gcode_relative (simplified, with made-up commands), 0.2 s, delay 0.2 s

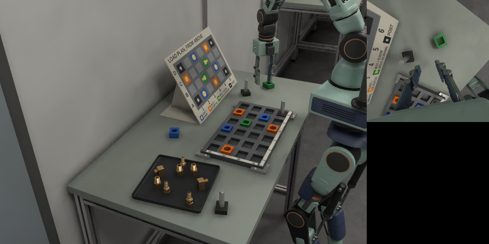R 416 -46 84, -1 0 -100, -51 -86 1, 48. Base. Camera -430 1372 871, 59 -62 -53, -74 -67 -4

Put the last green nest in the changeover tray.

G91 G1 X5.6 Y-23.0 Z-8.9 A0.1 B-0.2 C2.3 S48.1
